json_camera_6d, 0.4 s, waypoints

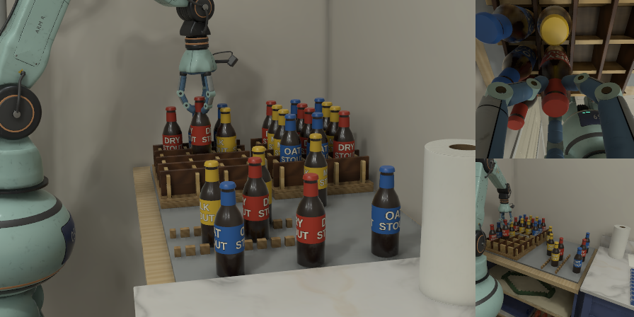R -97 -131 1721, 3 97 25, -35 25 -91, 19, tips 0 -17 146, 16 9 146, -15 10 146. Base. Camera 511, -3 -97 -25
{"arm": {"position": [-0.097, -0.131, 1.721], "rotation": [0.938, 0.058, -0.343, -0.346, 0.247, -0.905], "gripper": 0.019, "thumb": [0.000, -0.017, 0.146], "index": [0.016, 0.009, 0.146], "middle": [-0.015, 0.010, 0.146]}, "base": [0.000, 0.000, 0.000]}

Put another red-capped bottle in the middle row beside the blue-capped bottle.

{"arm": {"position": [-0.097, -0.100, 1.729], "rotation": [0.938, 0.056, -0.342, -0.345, 0.248, -0.905], "gripper": 0.025, "thumb": [0.000, 0.013, 0.127], "index": [-0.021, -0.013, 0.114], "middle": [0.019, -0.013, 0.116]}, "base": [0.000, 0.000, 0.000]}
